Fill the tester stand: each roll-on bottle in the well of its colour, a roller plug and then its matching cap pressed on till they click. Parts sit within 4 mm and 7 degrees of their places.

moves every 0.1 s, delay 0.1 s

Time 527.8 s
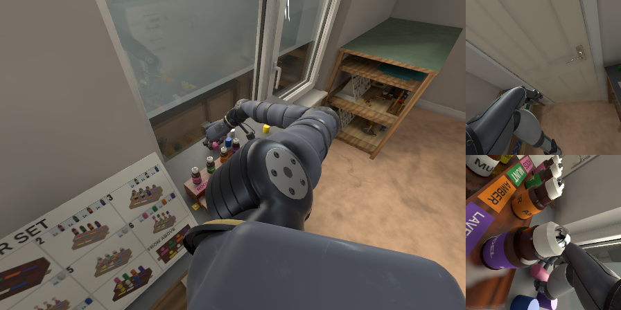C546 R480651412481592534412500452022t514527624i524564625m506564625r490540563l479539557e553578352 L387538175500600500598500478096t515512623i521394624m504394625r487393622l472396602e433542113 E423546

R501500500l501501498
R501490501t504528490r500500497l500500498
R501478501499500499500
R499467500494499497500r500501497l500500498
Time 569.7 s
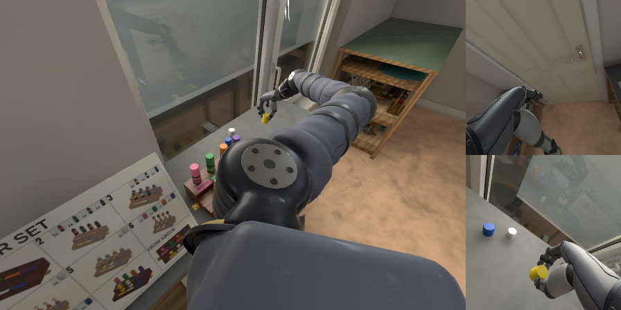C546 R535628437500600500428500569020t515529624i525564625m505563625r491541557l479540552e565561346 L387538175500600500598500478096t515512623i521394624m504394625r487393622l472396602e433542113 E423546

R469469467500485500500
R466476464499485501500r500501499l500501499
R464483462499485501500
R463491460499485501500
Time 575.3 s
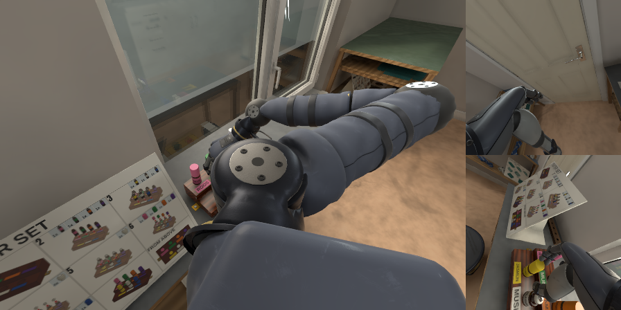C546 R492623353499600499404499474046t515520624i524582627m507581628r490540566l479539560e580548326 L387538175500600500598500478096t515512623i521394624m504394625r487393622l472396602e433542112 E423546

R503481536500513499500i500492498m500493498
R504490547500515500500
R504498552500516500500
R504500552500516500500
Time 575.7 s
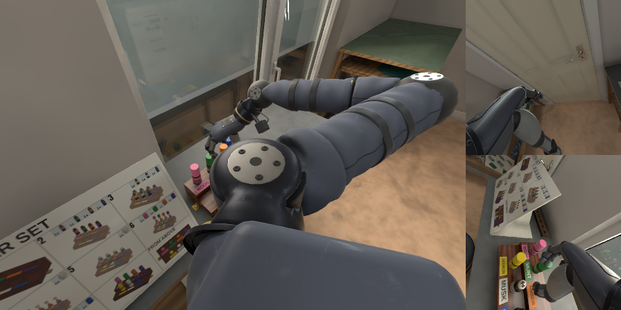C546 R494616370500600500400500492039t515520624i524574625m507574626r490540566l479539560e578547331 L387538175500600500598500478096t515512623i521394624m504394625r487393622l472396602e433542113 E423546

R504500550500516500500
R504500550501516500500
R504500550501516500500
R504500551501516500500
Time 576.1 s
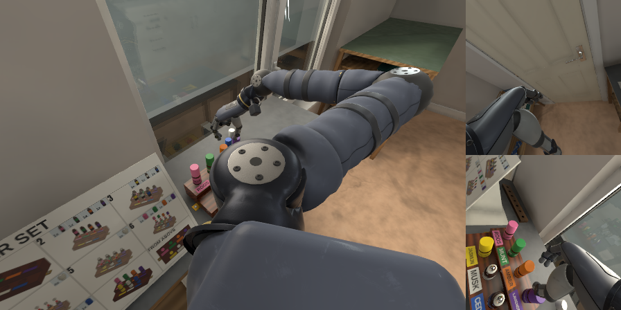C546 R495616392499600500401500516039t515520624i524574625m507574626r490540566l479539560e573548338 L387538175500600500598500478096t515512623i521394624m504394625r487393622l472396602e433542113 E423546

R504501551501516499500
R504504550500516499500
R504509549500516500500
R503517546501516500500
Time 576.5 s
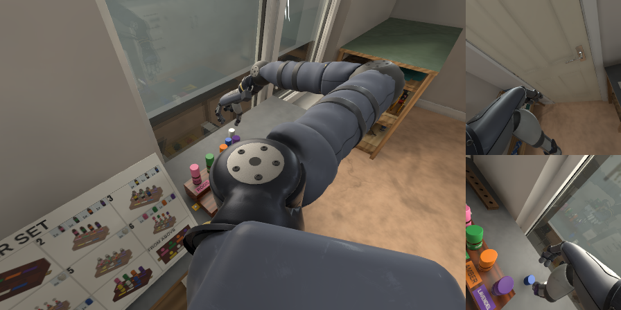C546 R497617414500600499408500539039t515520624i524574625m507574626r490540566l479539560e565549347 L387538175500600500598500478096t515512623i521394624m504394625r487393622l472396602e433542113 E423546

R503525543501516500500
R503533536501516500500
R502537528501515500500
R502535517501512499500
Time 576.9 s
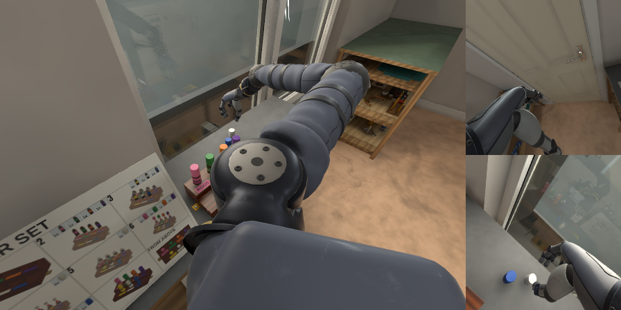C546 R498627429499600499418500558039t515520624i524574625m507574626r490540566l479539560e557552354 L387538175500600500598500478096t515512623i521394624m504394625r487393622l472396602e433542113 E423546

R501529508501509499500
R500519502501506500500
R500510500
R501505499
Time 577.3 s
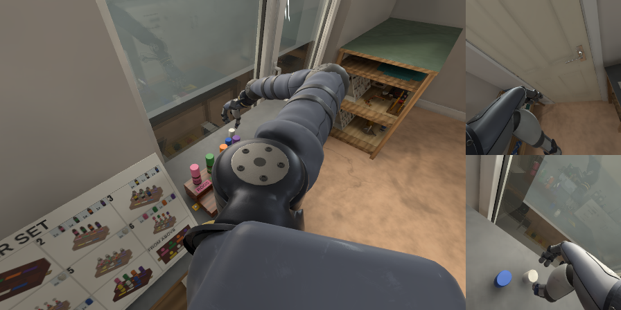C546 R498639434500600500428500569039t515520624i524574625m507574626r490540566l479539560e551555358 L387538175500600500598500478096t515512623i521394624m504394625r487393622l472396602e433542113 E423546

hold
hold
hold
R500508499t500503500i500496500m500494499
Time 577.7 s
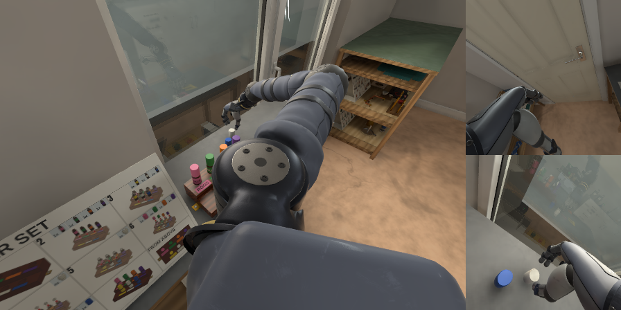C546 R498640434500600500428500569039t515520624i524574625m507574626r490540566l479539560e551555358 L387538175500600500598500478096t515512623i521394624m504394625r487393622l472396602e433542113 E423546

R500517498
R500518498t500503500i500496500m500494500
R500515499t500504500i500496500m500495500
R500511500i500496500m500495500
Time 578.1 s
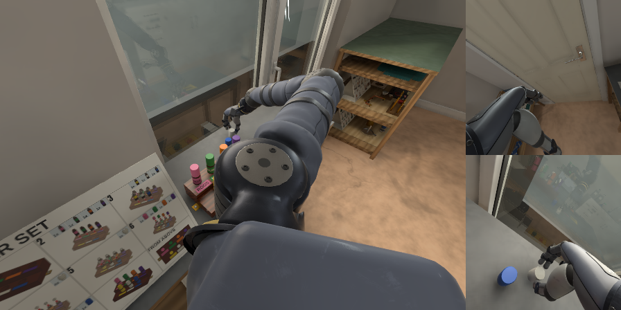C546 R498647434500600500428500569030t515523624i524569625m507567625r490540566l479539560e550559358 L387538175500600500598500478096t515512623i521394624m504394625r487393622l472396602e433542113 E423546

R500507500t500504500i500496500m500495500
Rt500504500i500496500m500495500
Rt500499500i500496500m500501500
Rt500505499i500498500m500498499
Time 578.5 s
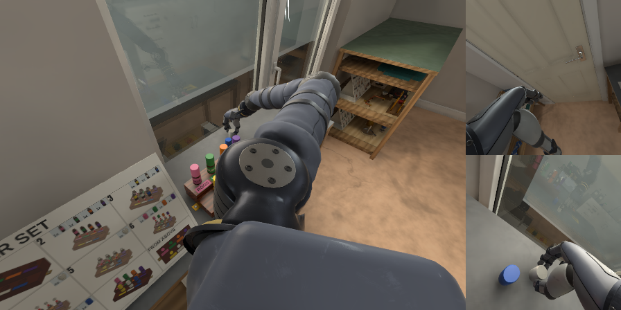C546 R498649434500600500428500569025t515525625i524565625m507563626r490540566l479539560e549560359 L387538175500600500598500478096t515512623i521394624m504394625r487393622l472396602e433542113 E423546

Rt501516496i499494498m499493497r500500498l500500498
Rt502526492i498490497m499488495r500500497
Rt502520494i498492497m499491496l501500497
R500498500t502520494i499490497m500490496r500500497
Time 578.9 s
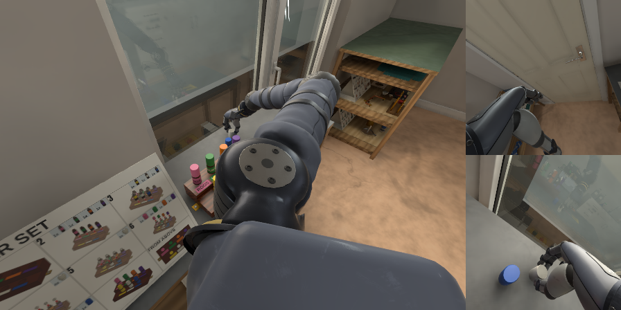C546 R498649434500600500428500569021t515527624i523565625m506563625r490540563l479539558e549560359 L387538175500600500598500478096t515512623i521394624m504394625r487393622l472396602e433542113 E423546

R500488500500498500500i499490497r500500497l501501497
R500476498500496500500
R501463493500491500500r500500497l500500498
R500454486500485500500l500500498
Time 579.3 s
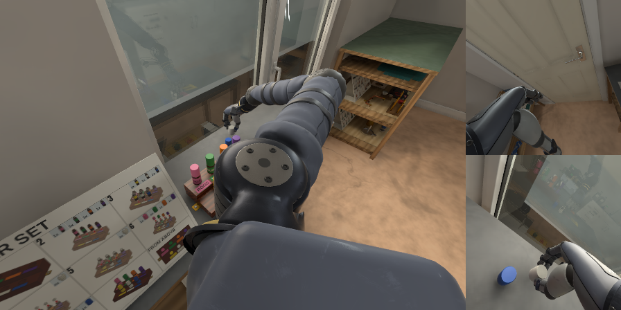C546 R498639432500600500423500564021t515527624i524565625m507563625r491540560l479540555e553557356 L387538175500600500598500478096t515512623i521394624m504394625r487393622l472396602e433542113 E423546

R500453477500482500500t502521494i498489497m499489496r500500497l500500498
R500456469500482500500t502523492i498488496m499488495l500501498
R500462462499482500500t502526491i498487496m499487495r499501498
R500469456499482500500t502528490i498486495m499487494l500501499
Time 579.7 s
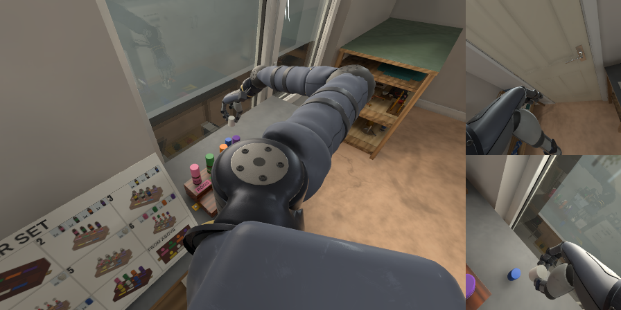C546 R498620420500600501409500541021t515527624i524565625m506562625r490540557l479540552e563552349 L387538175500600500598500478096t515512623i521394624m504394625r487393622l472396602e433542113 E423546

R499477451499482500500r499501499l500501499
R499483448499481500500r500502499
R499490446499481500500
R499496445499482501500
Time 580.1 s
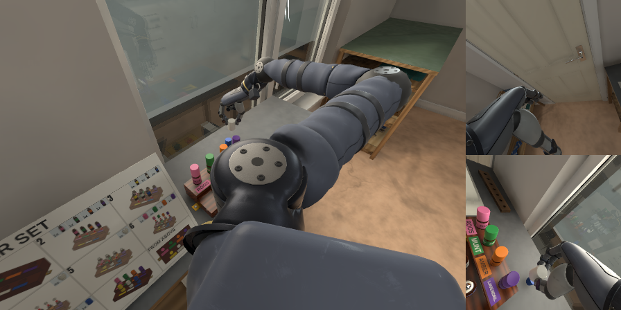C546 R498613401500600501402500518020t515528624i524564625m506562625r490542556l478541551e571550341 L387538175500600500598500478096t515512623i521394624m504394625r487393622l472396602e433542113 E423546

R499499444499482501500
R499501444499482500500
R499505446499482500500
R499511450498483500500
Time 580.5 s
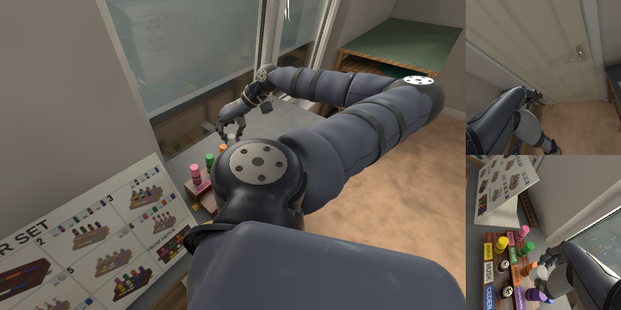C546 R498613375500600501401500489020t515528624i524564625m505562625r490542556l478541551e579550329 L387538175500600500598500478096t515512623i521394624m504394625r487393622l472396602e433542113 E423546

R499517463498485500500
R499521478499489500500
R499518490499494501500
R499511497
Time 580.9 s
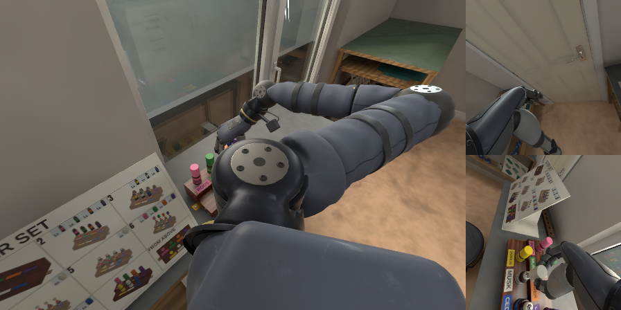C546 R498620364500600500404500472020t515528624i524564625m505562625r490542556l478541551e580552327 L387538175500600500598500478096t515512623i521394624m504394625r487393622l472396602e433542113 E423546

R500505499500499500500
hold
hold
hold
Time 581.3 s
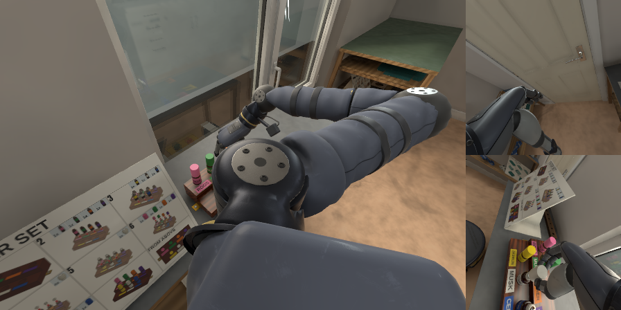C546 R498621364500600500404500471020t515528624i524564625m505562625r490542556l478541551e580553327 L387538175500600500598500478096t515512623i521394624m504394625r487393622l472396602e433542113 E423546

hold
R500507500
R500515499
R500518499
R501517500
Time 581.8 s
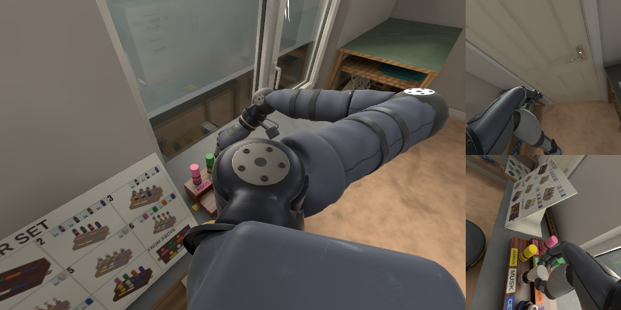C546 R498625363500600500404500471020t515528624i524564625m505562625r490542556l478541551e580554328 L387538175500600500598500478096t515512623i521394624m504394625r487393622l472396602e433542113 E423546

R500514500
R500510500
R500505500
hold
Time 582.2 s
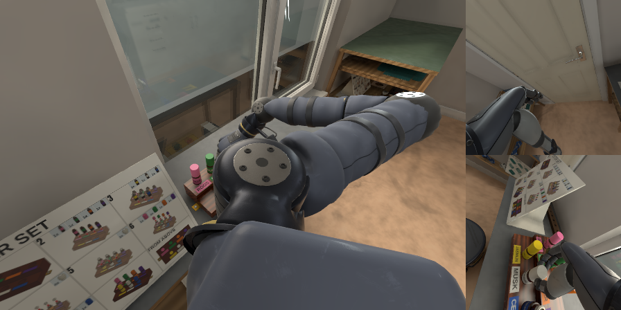C546 R498631363500600500404500472020t515528624i524564625m505562625r490542556l478541551e579556329 L387538175500600500598500478096t515512623i521394624m504394625r487393622l472396602e433542113 E423546

Rt504527490l500501500
hold
Rt503521493i498489496m500490496
R500500500t501507498i499496499m500497499l500499500
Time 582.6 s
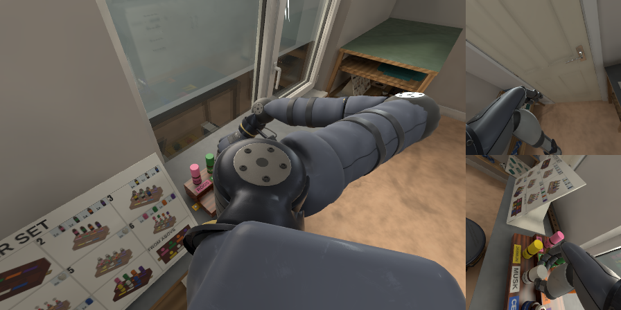C546 R498631364500600500404500471020t515528624i524564625m505562625r490542556l478542551e579556329 L387538175500600500598500478096t515512623i521394624m504394625r487393622l472396602e433542113 E423546

R500499500t499499500i500501500m500501500
R500498500t499498500i500502500m500502500
R500496500t499498500i500503500m500503500
R500491500t500497500i500504500m500504500
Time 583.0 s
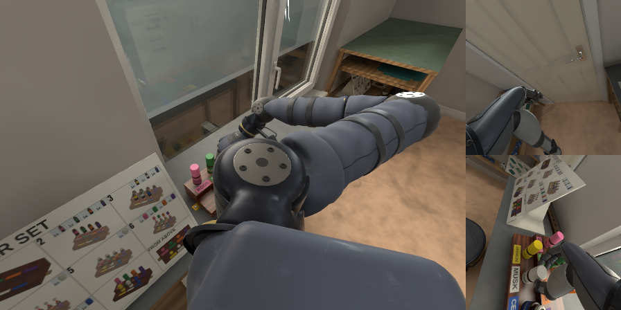C546 R498630363500600500404500471026t515525624i524567625m506564625r490543556l478541551e579556329 L387538175500600500598500478096t515512623i521394624m504394625r487393622l472396602e433542113 E423546

R501486500t500497500i500504500m500506500r500499502l500500503
R504486501t500498500i500502500r500498506l501499503
R508491502r500500505l501498506
R512498503t500501500m501501500r500499503
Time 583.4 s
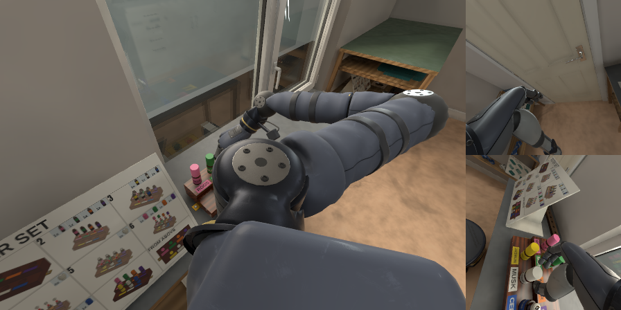C546 R500625364500600500404500471033t515522624i524570625m506570625r490541561l478540555e581554327 L387538175500600500598500478096t515512623i521394624m504394625r487393622l472396602e433542113 E423546

R514504503r500500502l500500503
R509509502r500500502l500500502
R503513501r500500502e499499504
R501517501r500500502e495491509
